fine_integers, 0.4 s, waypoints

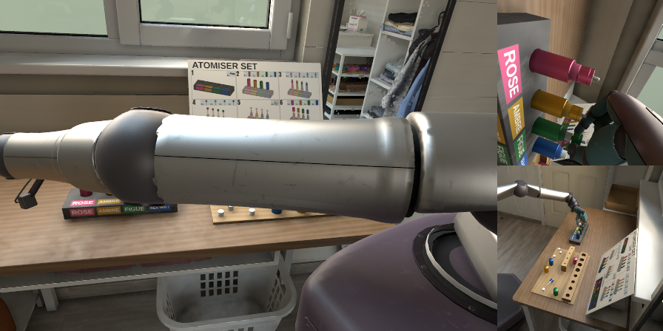R 674 224 97, -11 -89 -45, 99 -13 1, 5, tips 15 33 125, 15 61 125, 7 45 64, -10 42 57, -22 42 52. Camera -31 339 479, 76 -45 -47, -48 -87 7
67418,22374,9744,16595,14482,-10147,513,1491,3266,12452,1544,6074,12548,654,4485,6361,-1010,4232,5666,-2184,4170,5158

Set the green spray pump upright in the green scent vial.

67427,22403,8932,16592,14493,-10140,0,1505,4086,12249,1664,5336,12335,646,4430,6418,-1056,4176,5705,-2114,4097,5143
